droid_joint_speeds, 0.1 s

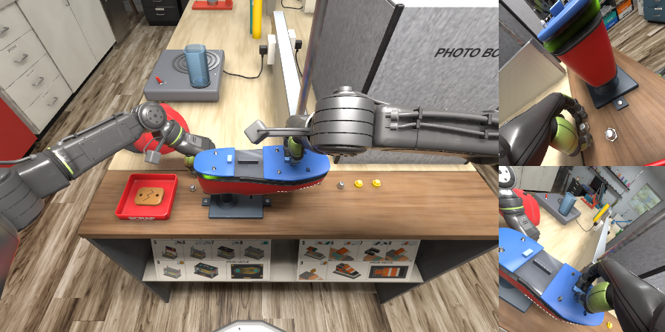R joints 86 39 -83 128 50 -92 84, 441 -90 1005, 6 1 -100, 100 5 6, 5, tips 15 41 124, 23 61 125, 6 60 124, -10 43 56, -22 42 51. L joints 65 34 -74 71 102 -63 -59, 533 126 834, -1 1 -100, -9 100 1, 28, tips 15 -25 124, 24 -69 125, 7 -68 125, -10 -41 66, -21 -39 59. Torso joints 422. Base. Head 0 50. Camera 100 0 1387, 64 0 -77, 0 -100 0

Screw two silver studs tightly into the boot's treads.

[0.00, 0.00, 0.00, 0.00, 0.00, 0.00, 0.00, 1.00, -0.005, -0.026, 0.014, 0.001, 0.009, 0.000, 0.000, 0.000, 0.000, 0.000, 0.000, 0.000, 0.000, 0.000, 0.000, 0.00, 0.00, 0.00, 0.00, 0.00, 0.00, 0.00, 0.72, 0.001, -0.020, 0.000, 0.000, 0.022, -0.002, 0.000, 0.027, -0.005, 0.000, 0.000, 0.000, 0.000, 0.000, 0.000, 0.000, 0.000, 0.000, 0.00, 0.00, 0.00]
